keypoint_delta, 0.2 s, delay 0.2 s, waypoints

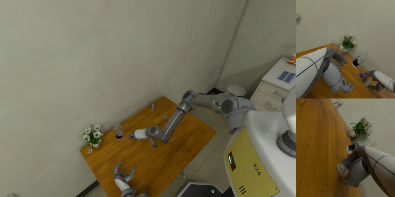R -76 997 655, -12 86 49, -99 -12 -4, 25, tips 15 27 134, 26 67 136, 7 69 135, -11 44 71. L -134 942 405, 26 24 93, 96 0 -27, 66, tips 12 -10 134, 26 -91 135, 7 -92 135, -11 -43 71. Camera 1017, 0 67 74, 100 0 0

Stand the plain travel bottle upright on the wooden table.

R501503501484498498519502500t501517496i499491497m500493498r500500497 L500500500504500499495500502t500499501i500499500m499501500r501500500
